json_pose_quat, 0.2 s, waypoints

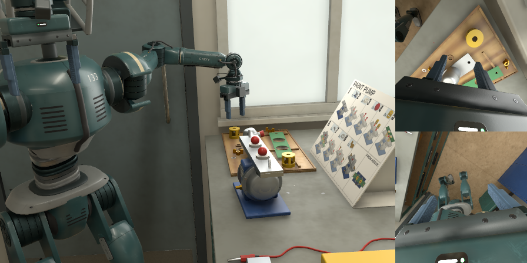R 320 -148 426, 0 0 -100, 0 -100 0, 110. L 62 690 122, 1 0 -100, 15 99 0, 59. Base. Camera 1057 -465 558, -69 65 -31, 70 71 -6
{"right": {"position": [0.320, -0.148, 0.426], "rotation": [0.001, -1.000, 0.000, 0.000], "gripper": 0.110}, "left": {"position": [0.062, 0.690, 0.122], "rotation": [0.005, 0.076, 0.997, -0.001], "gripper": 0.059}, "base": [0.000, 0.000, 0.000]}

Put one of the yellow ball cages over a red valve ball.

{"right": {"position": [0.320, -0.148, 0.425]}, "left": {"position": [0.040, 0.711, 0.110], "rotation": [0.004, -0.019, 1.000, -0.001]}}
